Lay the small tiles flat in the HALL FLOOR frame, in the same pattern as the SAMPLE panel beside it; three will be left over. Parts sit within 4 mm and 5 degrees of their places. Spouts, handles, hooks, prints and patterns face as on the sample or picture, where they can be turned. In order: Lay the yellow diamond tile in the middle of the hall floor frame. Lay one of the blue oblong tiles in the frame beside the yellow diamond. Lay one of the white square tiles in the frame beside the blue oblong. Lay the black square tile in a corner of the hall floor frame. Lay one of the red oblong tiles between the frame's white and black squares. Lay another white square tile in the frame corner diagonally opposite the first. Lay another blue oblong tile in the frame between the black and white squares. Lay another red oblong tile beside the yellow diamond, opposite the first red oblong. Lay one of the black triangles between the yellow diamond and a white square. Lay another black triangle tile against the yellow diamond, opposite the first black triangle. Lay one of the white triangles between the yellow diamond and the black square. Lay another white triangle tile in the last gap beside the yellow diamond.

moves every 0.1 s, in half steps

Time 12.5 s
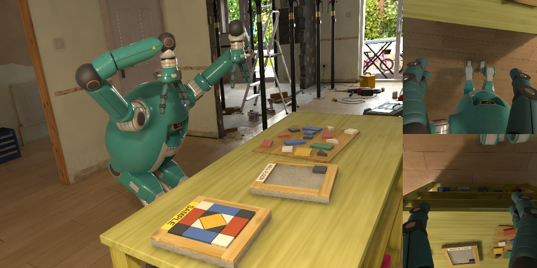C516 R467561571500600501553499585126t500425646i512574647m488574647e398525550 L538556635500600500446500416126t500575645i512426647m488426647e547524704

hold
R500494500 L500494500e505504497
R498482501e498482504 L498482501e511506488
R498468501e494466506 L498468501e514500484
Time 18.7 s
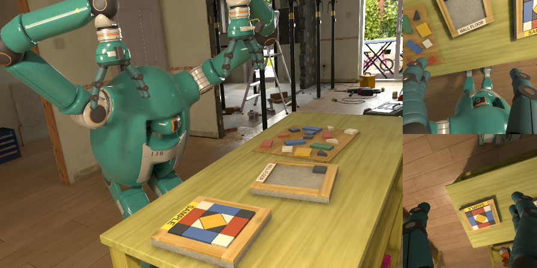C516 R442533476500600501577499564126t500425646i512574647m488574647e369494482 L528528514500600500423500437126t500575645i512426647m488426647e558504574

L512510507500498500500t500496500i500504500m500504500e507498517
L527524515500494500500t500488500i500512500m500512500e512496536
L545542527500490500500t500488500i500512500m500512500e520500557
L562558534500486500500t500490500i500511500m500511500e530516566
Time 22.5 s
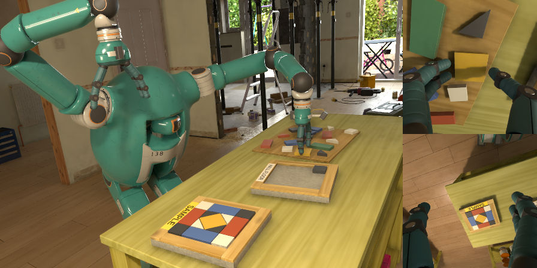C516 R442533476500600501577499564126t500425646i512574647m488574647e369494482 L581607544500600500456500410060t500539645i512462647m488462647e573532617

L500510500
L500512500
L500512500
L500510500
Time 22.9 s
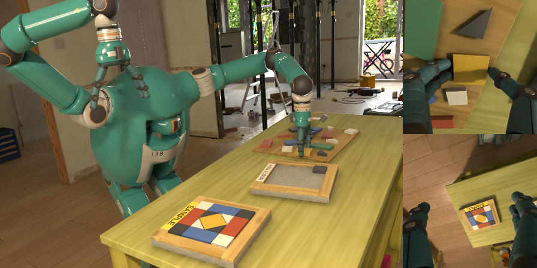C516 R442533476500600501577499564126t500425646i512574647m488574647e369494482 L581609544500600500456500410060t500539645i512462647m488462647e573532616

L500500500
hold
hold
hold
hold
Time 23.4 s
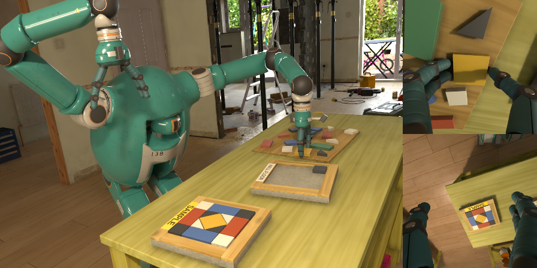C516 R442533476500600501577499564126t500425646i512574647m488574647e369494482 L581609544500600500456500410060t500539645i512462647m488462647e573532616

hold
Lt500498500i500503500m500503500
Lt500495500i500505500m500505500
Li500505500m500505500
Lt500495500i500505500m500505500
Lt500495500i500505500m500505500
Lt500499500i500501500m500501500
Lt500496499i500503499m500503499
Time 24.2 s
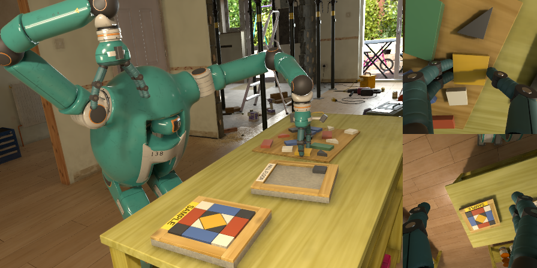C516 R442533476500600501577499564126t500425646i512574647m488574647e369494482 L581609544500600500456500410051t500534645i512467647m488466647e573532616

Lt500491498i500506499m500506499
Lt500488497i500509498m500509498
Lt500489498
Lt500489498i500509499m500509499
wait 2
L500494500
L500488500
L500480500
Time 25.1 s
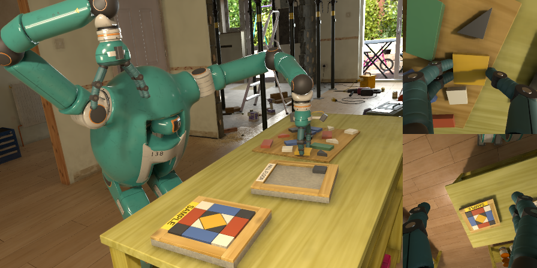C516 R442533476500600501577499564126t500425646i512574647m488574647e369494482 L581608544500600500456500410049t500534645i512467647m488467647e573532617

L499472498500502500500
L493452483500508500500
L485438463500516500500
L472440433500528500500
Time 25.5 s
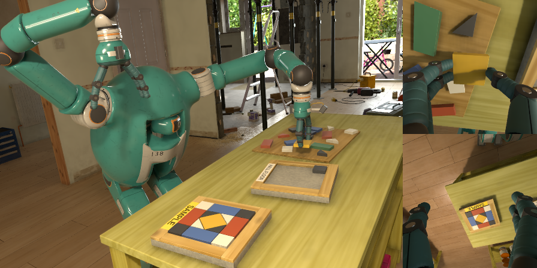C516 R442533476500600501577499564126t500425646i512574647m488574647e369494482 L579599540500600500451500413049t500534645i512467647m488467647e573530614

L463452407500538500500
L456468390500544500500e500496392
L454480384500548500500e492498386
L454490384499550498500e483502384
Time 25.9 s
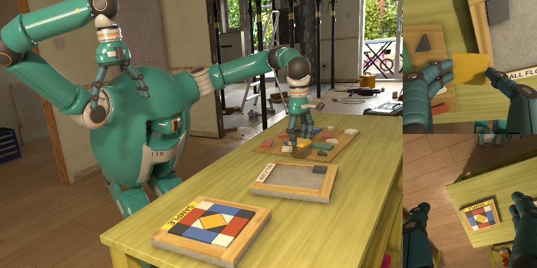C516 R442533476500600501577499564126t500425646i512574647m488574647e369494482 L570591517500600500425500434049t500534645i512467647m488467647e573529592

L455498386499548498500e475508384
L458504398500542500500e470512396
L464504412498536501500e469512415
L475504436498526499500e473504441
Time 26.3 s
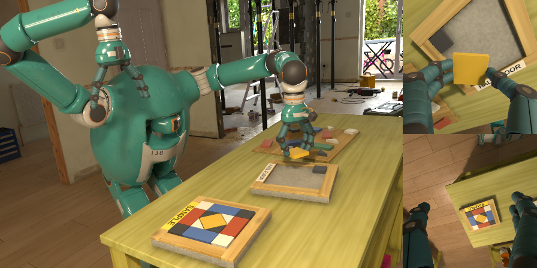C516 R442533476500600501577499564126t500425646i512574647m488574647e369493482 L561592495500600501408500462049t500534645i512467647m488467647e566532569

L485502461498516499500e483504461
L493498483500508500500e491502482
L498498494
hold
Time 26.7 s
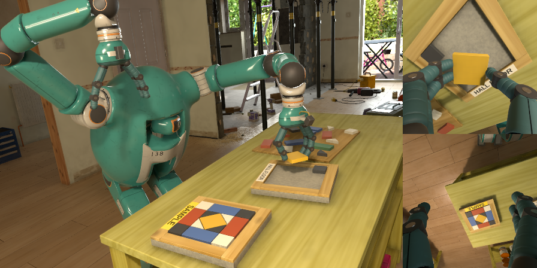C516 R442533476500600501577499564126t500425646i512574647m488574647e369494482 L559592489500600501405500469049t500534645i512467647m488467647e564532563

hold
L502508501
L502520501
L502534501
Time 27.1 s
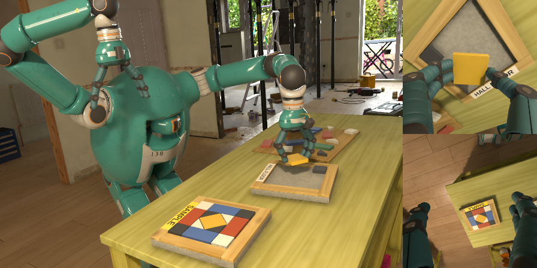C516 R442533476500600501577499564126t500425646i512574647m488574647e369494482 L559594489500600500405500469049t500534645i512467647m488467647e564533564

L502542501
L502536501
L502524501
L500514500498498501500
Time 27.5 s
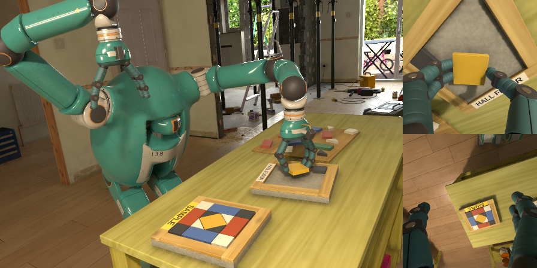C516 R442533476500600501577499564126t500425646i512574647m488574647e369494482 L560602489500600500405500469049t500534645i512467647m488467647e565537564

hold
hold
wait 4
L501500502
L501504502
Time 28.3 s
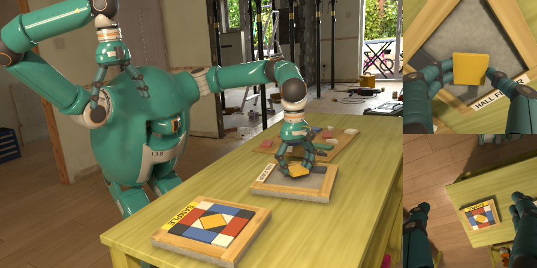C516 R442533476500600501577499564126t500425646i512574647m488574647e369494482 L560603489500600500405500468049t500534645i512467647m488467647e565537564

L500506500
L500508500
L500510500
L500510500
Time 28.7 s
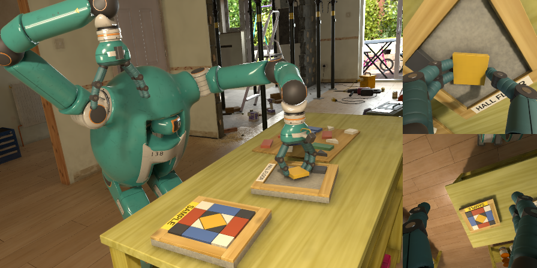C516 R442533476500600501577499564126t500425646i512574647m488574647e369494482 L560605490500600500405500468049t500534645i512467647m488467647e565538564

L500508500
L500508500
L500506500
hold
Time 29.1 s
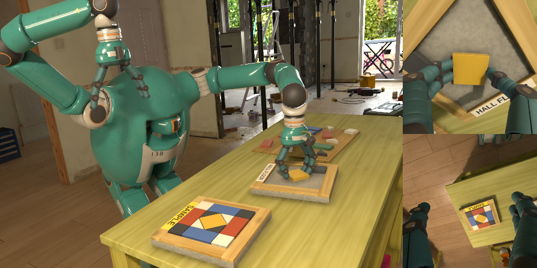C516 R442533476500600501577499564126t500425646i512574647m488574647e369494482 L560607489500600500405500468049t500534645i512467647m488467647e565539564

hold
L500500500t500492499i500507499m500507499
Lt500497500i500502500m500502500
Lt500501500i500499500m500499500
Lt500502500i500498500m500498500
Lt500503500i500496500m500496500
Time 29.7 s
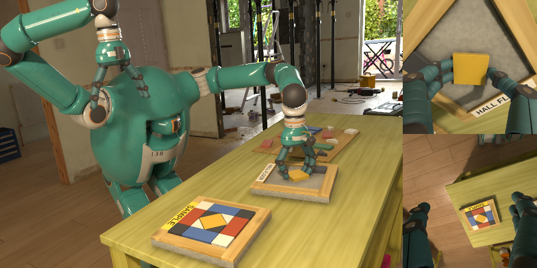C516 R442533476500600501577499564126t500425646i512574647m488574647e369494482 L560607489500600500405500468054t500536646i512465647m488465647e565539564

Lt500503500
Li500497500
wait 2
L500498500
L500496500
L500492500
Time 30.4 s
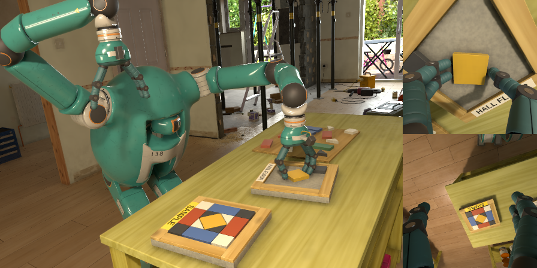C516 R442533476500600501577499564126t500425646i512574647m488574647e369494482 L560606489500600500405500468059t500538646i512462647m488463647e565539564

L500486500
L500480500
L500478500
L500482500
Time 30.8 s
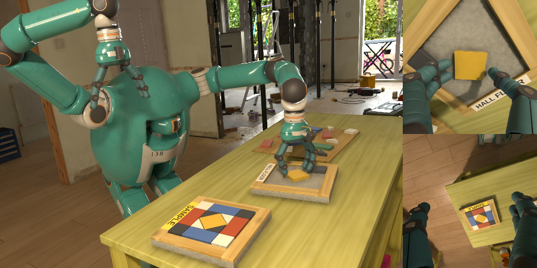C516 R442533476500600501577499564126t500425646i512574647m488574647e369494482 L560603489500600500405500468059t500538646i512462647m488463647e565537564

L500488500
L500494500
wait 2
L500500500
Lt500506502i500495501m500494501
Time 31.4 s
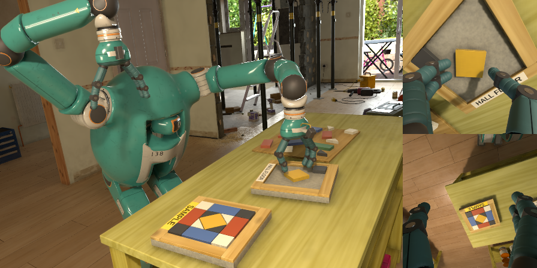C516 R442533476500600501577499564126t500425646i512574647m488574647e369494482 L560601489500600500405500468059t500538646i512462647m488463647e565537564

Lt500514503i500483502m500483502
Lt500529502i500476502m500476502
Lt500527499i500470498m500470498
Lt500522496
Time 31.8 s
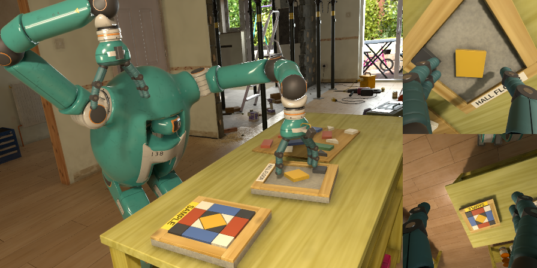C516 R442533476500600501577499564126t500425646i512574647m488574647e369494482 L560601489500600500405500468109t500565648i512438649m488438649e565537564

Lt500511497
hold
Li500498500m500498500
L501498502t500495500i500505500m500505500
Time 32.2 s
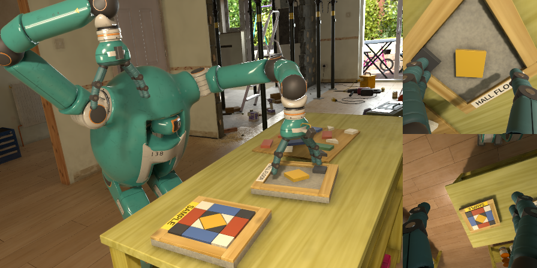C516 R442533476500600501577499564126t500425646i512574647m488574647e369494482 L560601489500600500405500468126t500575645i512426646m488426646e565537564

L506494513t500487500i500513500m500513500
L512488528500498500500
L521488550500494500500t500490500i500511500m500511500
L529490571500492500500t500493500i500511500m500512500
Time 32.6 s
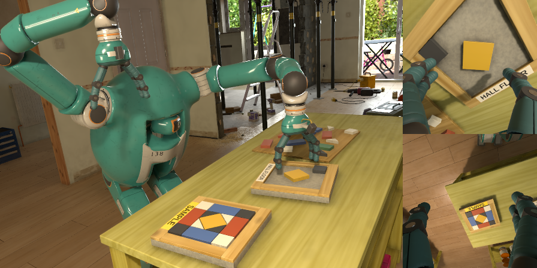C516 R442533476500600501577499564126t500425646i512574647m488574647e369494482 L562599496500600499406500466105t500562646i512440647m488440647e568535571

L534494584500492500500t500494500i500512500m500512500
L536496588502492499500t500495500i500511500m500511500
L536498589502492499500t500494500i500512496m500512496e517484587
L536500589501492502500t500493499i500512491m500512491
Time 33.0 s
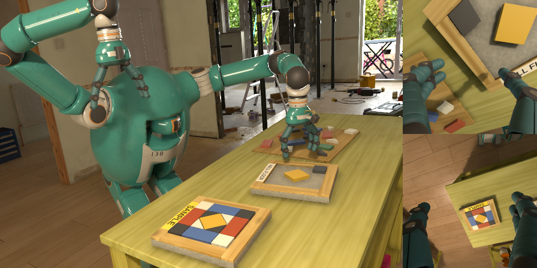C516 R442533476500600501577499564126t500425646i512574647m488574647e369494482 L570598515501600500408501460083t500555646i512454646m488455646e573533590

L536500589501492502500t500491499i500513485m500513485
L538502589502492499500t500491497i500511488m500511488
L538500587500492500500t500490493i500504493m500503493
L536500588501490502500t500491490i500503497m500503497
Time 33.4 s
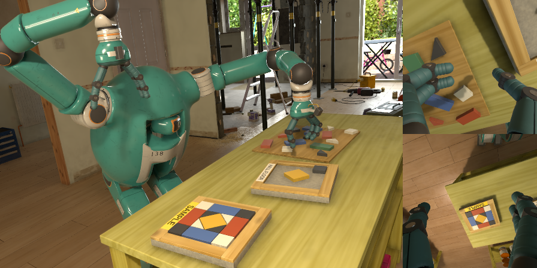C516 R442533476500600501577499564126t500425646i512574647m488574647e369494482 L578598532501600500410500455059t500545644i512469632m488469632e574531609

L536500589500490500500t500487487
L538500589502492499500t500492496
L538500589502492499500t500502501i500501500m500501500
L536500589501492502500t500501499
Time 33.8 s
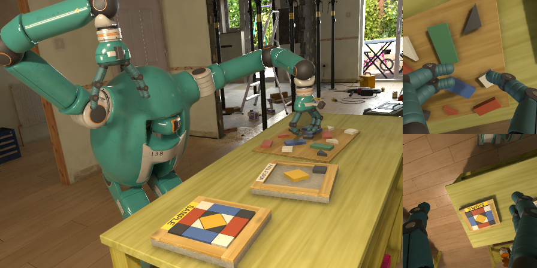C516 R442533476500600501577499564126t500425646i512574647m488574647e369494482 L587598555501600500414501448046t500533634i512470630m488470630e570529627

L536500588501492502500t500498495
L538500589500492500500t500495495
L538502589500492500500t500498500i500502500m500502500
L536504589500490500500t500499499i500500501m500500501
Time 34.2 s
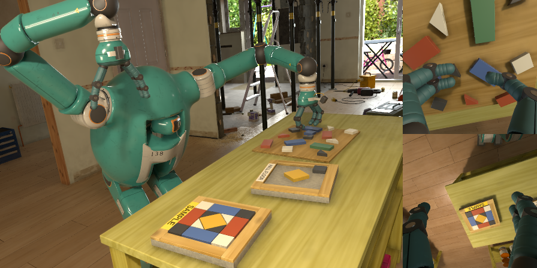C516 R442533476500600501577499564126t500425646i512574647m488574647e369494482 L594597572500600500417500444043t500531630i512471630m488471630e563527641

L536510589502490499500t500499499i500499500m500499500
L538516589502492499500t500499499i500499500m500499500e472496539
L538520587500492500500e475500534
L536524583500492500500
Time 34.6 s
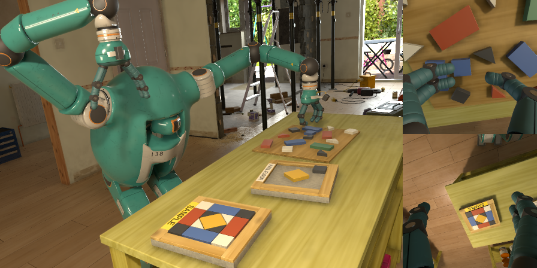C516 R442533476500600501577499564126t500425646i512574647m488574647e369494482 L603601594500600500422500438043t500531630i512471631m488471631e556525650

L533526578500492500500
L528524567500494500500
L520516548502496499500
L513510530501496498500
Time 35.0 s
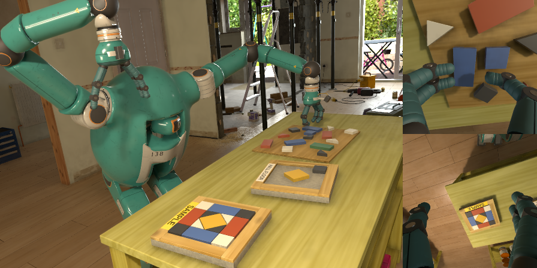C516 R442533476500600501577499564126t500425646i512574647m488574647e369494482 L609605609500600500425500434043t500531630i512471631m488471631e554525653

L506506513
L501502504500500500500
hold
hold
